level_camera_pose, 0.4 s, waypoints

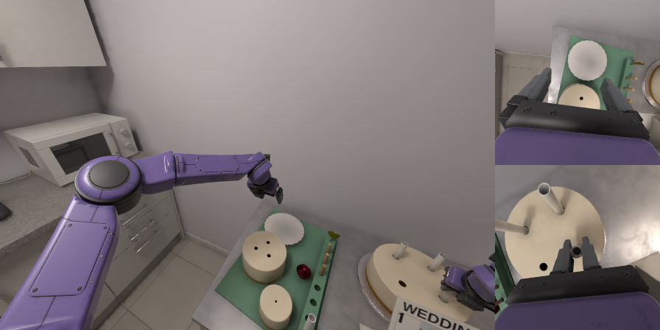R 594 568 262, 34 87 36, 73 0 -69, 20. L 77 446 535, 25 87 43, 87 0 -49, 94. Base. Camera 720, 0 50 86, 100 0 0
R648642315534587536573500431020 L519611384525587543587500451094 B500500500

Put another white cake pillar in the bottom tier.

R648642315534587536573500432040 L519611384525587543586500450094
